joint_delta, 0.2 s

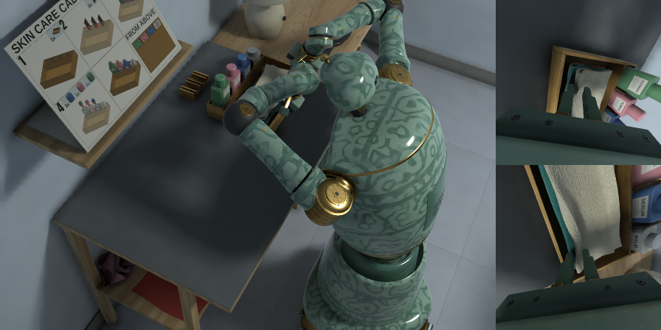R joints 132 73 -100 140 -129 100 -52, 474 -275 79, 37 1 -93, 93 -1 37, 17. L joints 132 -6 -97 106 112 -104 56, 475 -99 83, 50 -1 -87, 87 0 50, 17. Torso joints 123. Base. Camera -58 1092 1481, 28 -54 -79, -89 -47 1

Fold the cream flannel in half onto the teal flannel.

R509503507505509512495500 L510497504506511498508500 B500500500
